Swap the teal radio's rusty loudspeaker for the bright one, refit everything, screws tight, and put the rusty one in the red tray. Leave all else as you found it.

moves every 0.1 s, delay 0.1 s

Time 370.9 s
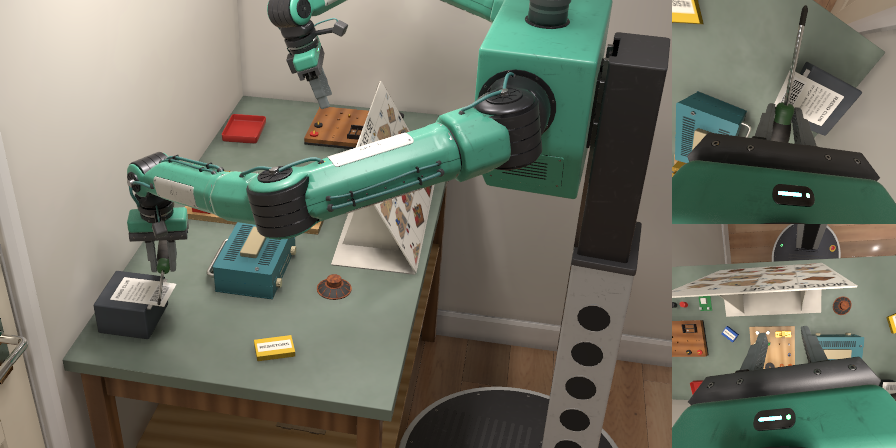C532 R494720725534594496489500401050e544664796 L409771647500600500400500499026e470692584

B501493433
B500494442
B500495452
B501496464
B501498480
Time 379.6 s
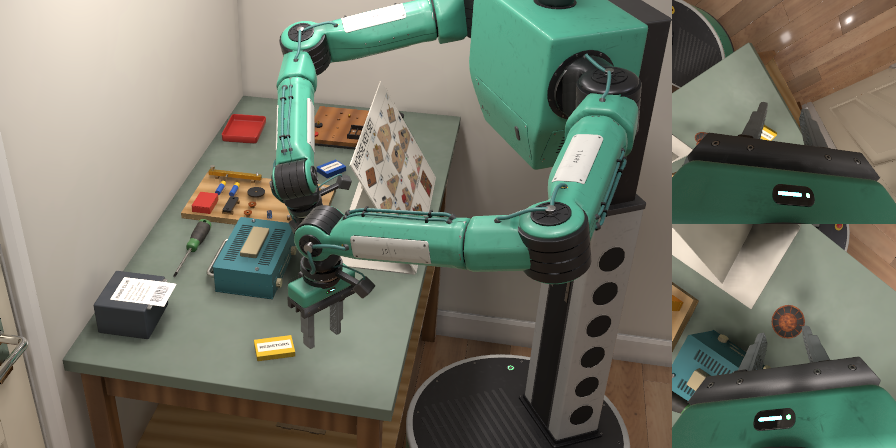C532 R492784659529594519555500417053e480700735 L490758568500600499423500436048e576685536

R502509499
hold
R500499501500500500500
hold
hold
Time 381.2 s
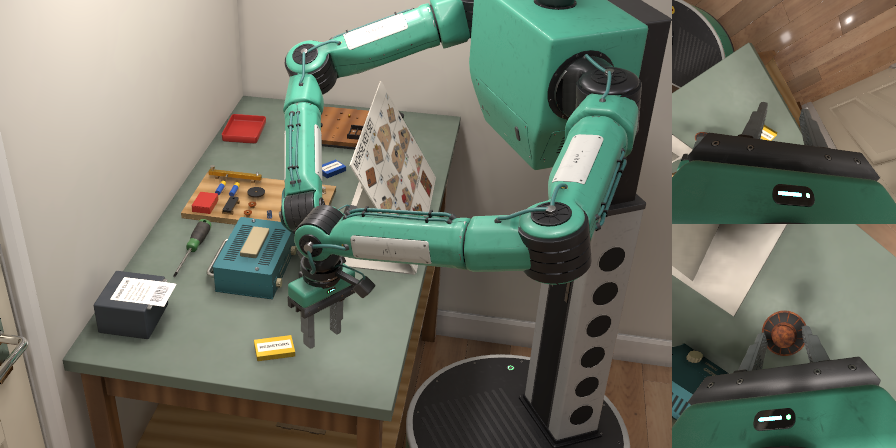C532 R495799660528594519555500417053e483707734 L490758568500600500423500436048e576685536

R501499501500500500460
R501499501500500500490
R501499501499500500490
R501499501499500500490
hold
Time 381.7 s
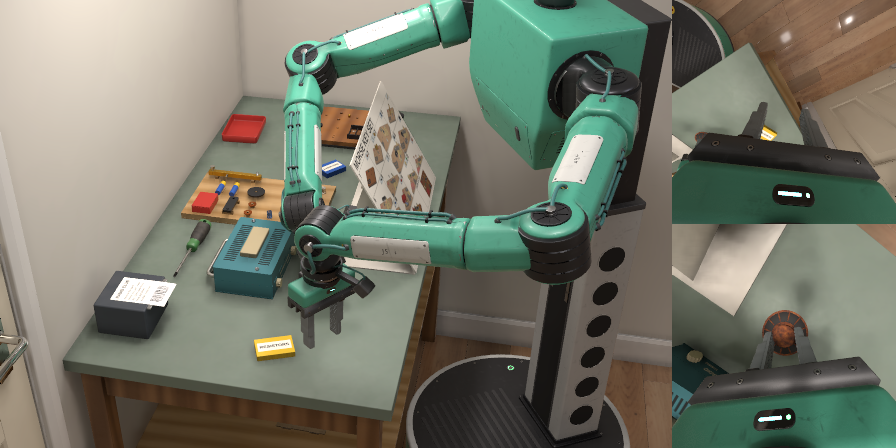C532 R495799660529594519555500417031e482707735 L490758568500600500423500436048e576685536

hold
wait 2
R501491501
R501480501
R500465501
R499454502e493474505
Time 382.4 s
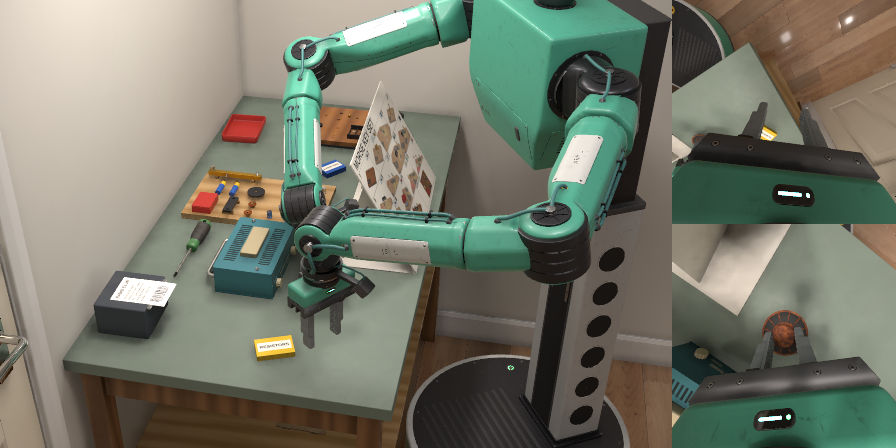C532 R495791660528594518555500417031e481703736 L490758568500600500423500436048e576685536

R490450505500498500500e493471508
R479455510501496500500e494473509
R466468516501493500500e496481509
R456478519500491500500e497485507
R451484522500491500500
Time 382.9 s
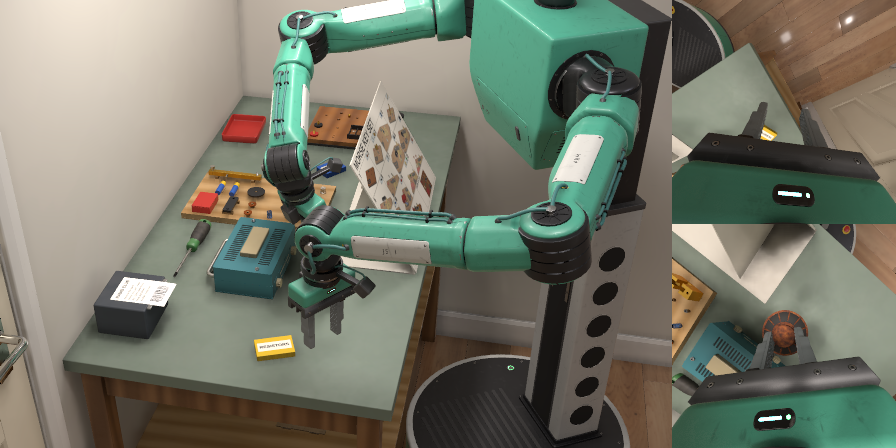C532 R481771665526594521563500422031e478690742 L490758568500600500423500436048e576685536

R453486523500491500500
R456488529500490500500
R460489534500489500500
R466492542500487501500e500490522
R473495548500485501500e501490527
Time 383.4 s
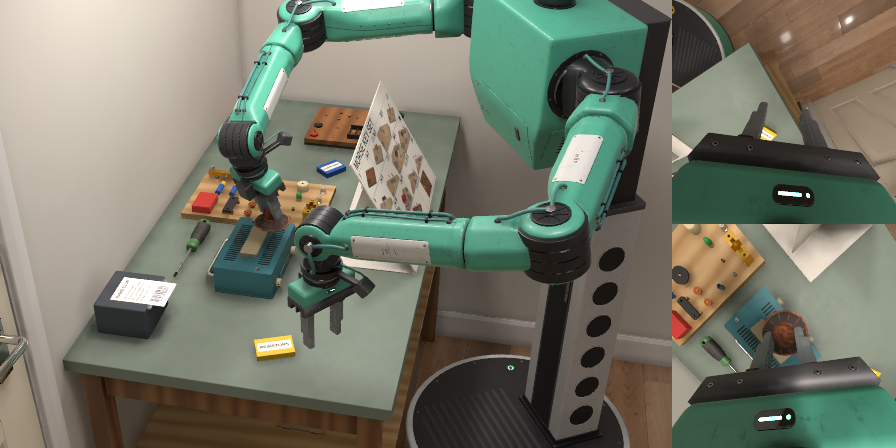C532 R458766681522594526577500436031e478685751 L490758568500600500423500436048e576685536

R482497552500484500500e503492534
R488499555500485500500e505494538
R493502556501485500500e507495539
R495501555501486500500e509496538
R496502554500486500500e511495539
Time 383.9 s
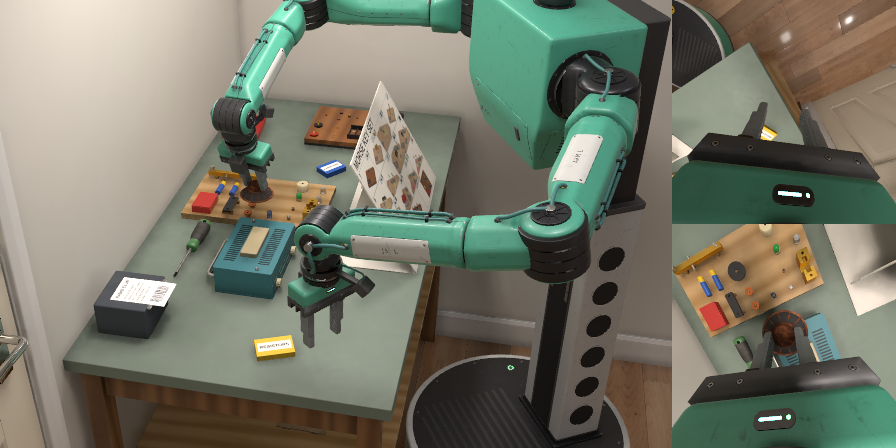C532 R451766710513594531592500460031e481681772 L490758568500600499423500436048e576685536

R495502554500486500500
R495502554501486500500
R495502554501486500500
R495502554500486500500e518496536
R495502555500486500500e519496534
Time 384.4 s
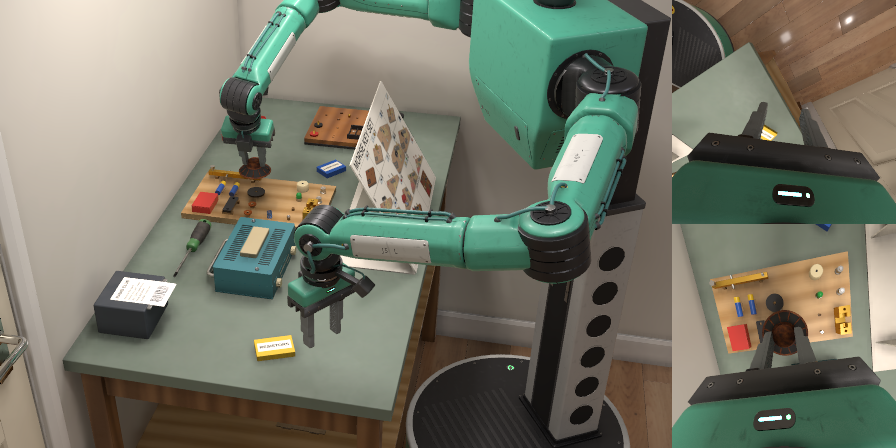C532 R447768739505594534599500486031e489679794 L490758568500600499423500436048e576685536

R495501554500486500500e521496534
R496502553500486500500e522496532
R495502554501486500500
R495502553501486500500
R494504554500486501500
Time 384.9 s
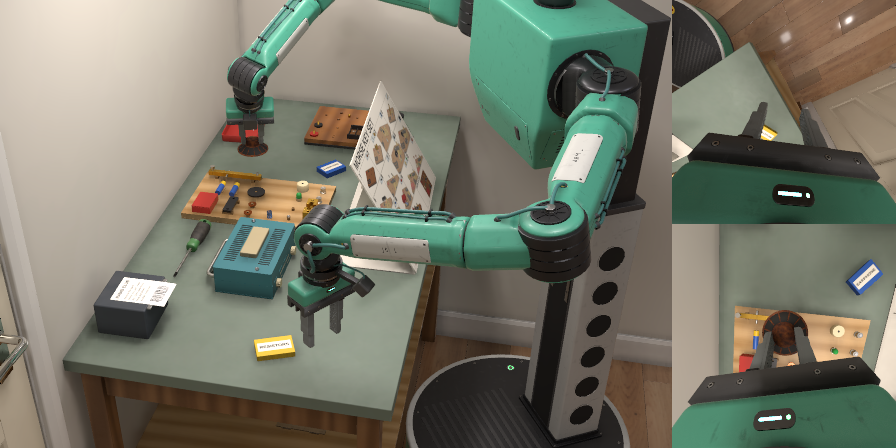C532 R444770768496594534599499513031e502677813 L490758568500600499423500436048e576685536

R493504553500487501500
R493505554500488500500e522500521
R493505552500490500500e518499516
R492506551501491500500
R491507552501491500500
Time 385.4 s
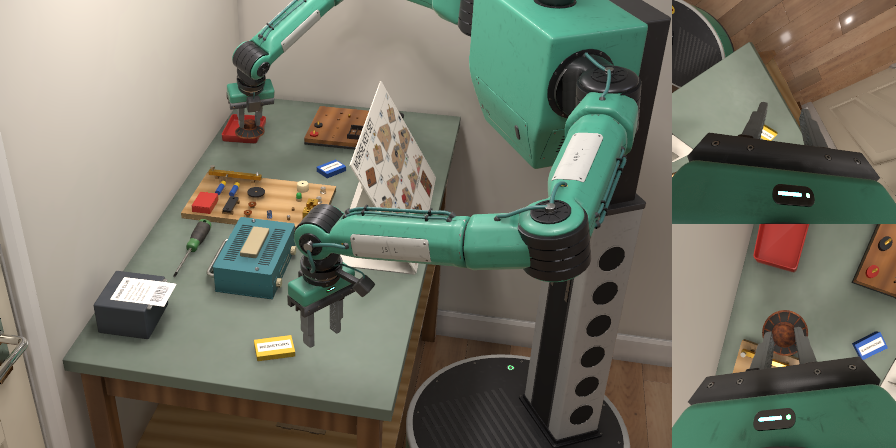C532 R439773796489594532594500533031e514678824 L490758568500600499423499436048e576685536

R491507552500491501500
R490507551500491501500
R491507551500491500500
R491508551500491500500e502503502
R492511547500491501500e500503500
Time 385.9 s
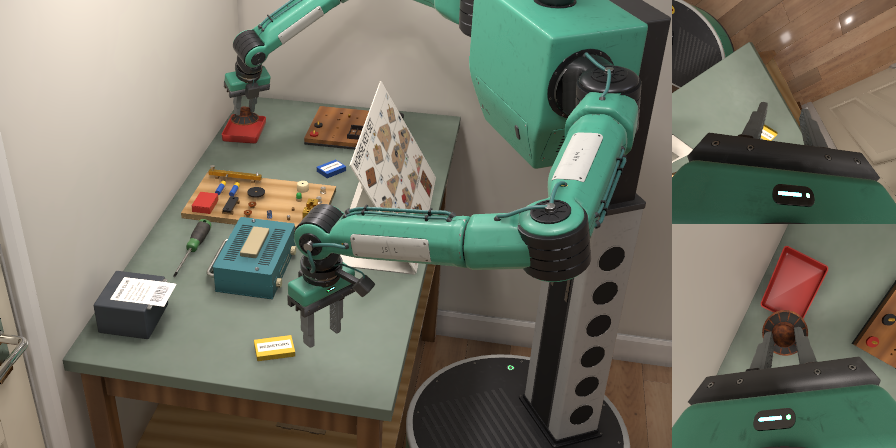C532 R433778825484594529587500549031e520680829 L490758568500600499423499436048e576685536

R493514540501492501500e496505497
R496518525501495500500
R498517509
R501510501
hold
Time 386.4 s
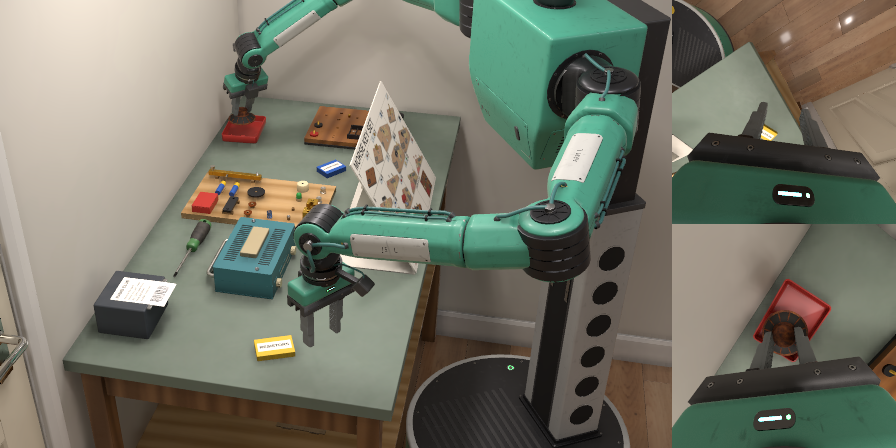C532 R430787837482594529583500555031e518683827 L489758568500600499423499436048e576686536

hold
hold
R501498499
hold
R500498498
R500497497
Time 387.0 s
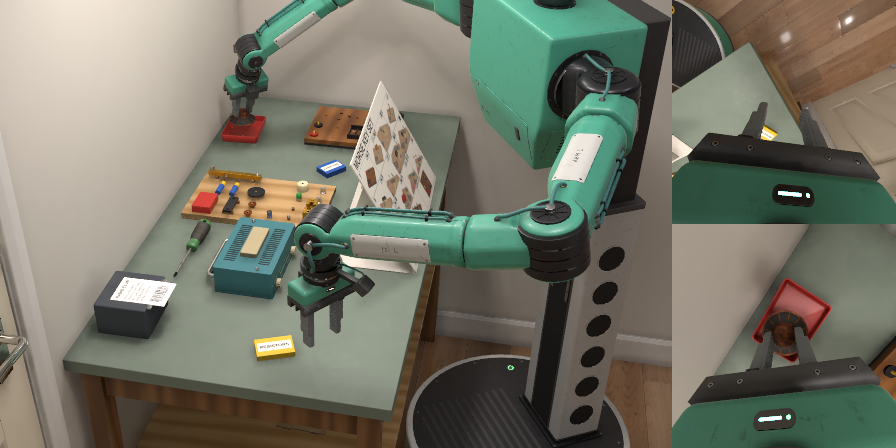C532 R430787837482594529583500555031e518683827 L490758568500600499423499436048e576686536

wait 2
R502498499
hold
R502500501
R503505507
R503510511
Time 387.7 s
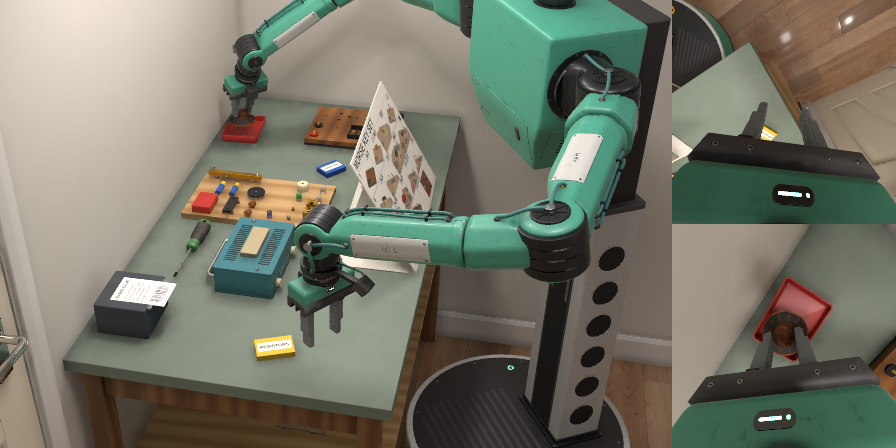C532 R430788836482594529583500555031e518683827 L490758568500600499423499436048e576686536

R503512509
R503512505500500501500
R502512502
R502512501
R501511499
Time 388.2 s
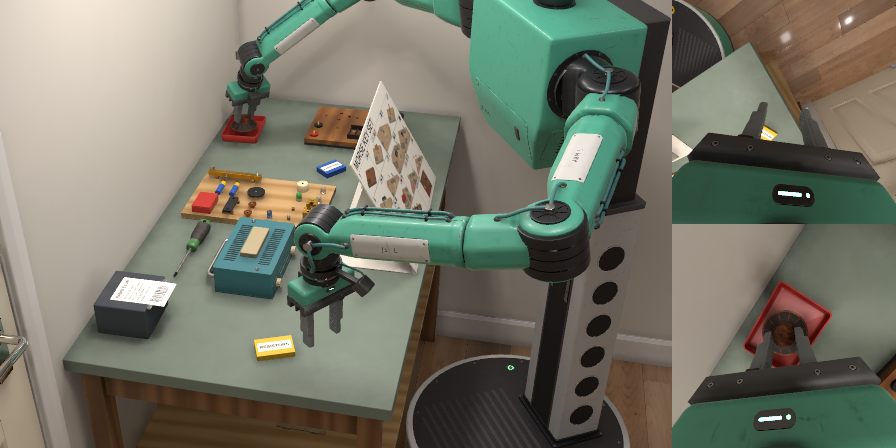C532 R431795840481594529583500555031e516687825 L490758568500600499423499436048e576686536

R501509499
R501504499
hold
hold
R502500499500500500517
